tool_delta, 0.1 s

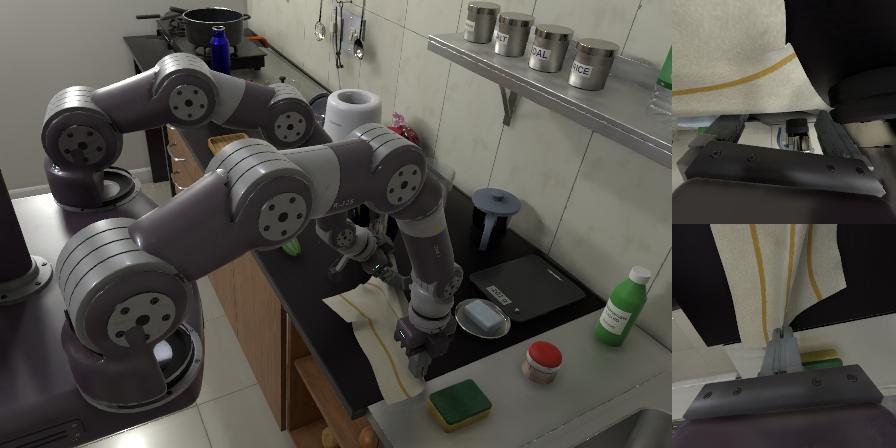R 194 751 640, 1 100 0, 90 -1 44, 2. L 181 751 929, 65 68 34, -29 -19 94, 92. Base. Camera 789, 3 57 82, 100 -6 0

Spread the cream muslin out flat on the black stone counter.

R491497499501499500502 L499502501500500500502 B500500500
